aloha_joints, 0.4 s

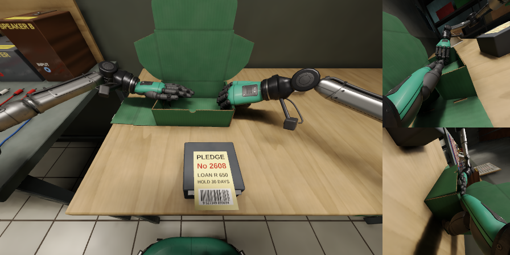R joints 89 63 -72 108 106 -41 -68, 593 -130 25, 51 17 -84, -4 98 18, 4, tips 12 39 122, 21 57 124, 4 58 124, -12 60 121, -28 62 109. L joints 96 44 -81 74 144 -65 -69, 591 82 12, -16 -45 -88, -11 89 -44, 27, tips 48 -106 74, 27 -143 97, 4 -153 102, -18 -145 98, -40 -124 83. Torso joints 96. Base. Head 0 30. Camera 230 -1 334, 65 0 -76, 0 -100 0
[1.673, 0.760, -1.422, 1.287, 2.515, -1.137, -1.207, 0.29, 0.048, -0.106, 0.074, 0.027, -0.143, 0.097, 0.004, -0.153, 0.102, -0.018, -0.145, 0.098, -0.040, -0.124, 0.083, 1.559, 1.106, -1.248, 1.887, 1.842, -0.722, -1.181, 0.04, 0.012, 0.039, 0.122, 0.021, 0.057, 0.124, 0.004, 0.058, 0.124, -0.012, 0.060, 0.121, -0.028, 0.062, 0.109, 0.096, 0.000, 0.000, 0.000, 0.001, 0.518]

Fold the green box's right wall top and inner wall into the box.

[1.641, 0.753, -1.423, 1.268, 2.531, -1.141, -1.227, 0.30, 0.050, -0.105, 0.074, 0.027, -0.143, 0.097, 0.004, -0.153, 0.102, -0.018, -0.145, 0.097, -0.040, -0.123, 0.085, 1.587, 1.037, -1.256, 1.800, 1.858, -0.841, -1.145, 0.00, 0.016, 0.050, 0.119, 0.021, 0.051, 0.123, 0.004, 0.057, 0.123, -0.012, 0.059, 0.121, -0.027, 0.061, 0.109, 0.093, 0.000, 0.000, 0.001, 0.000, 0.518]
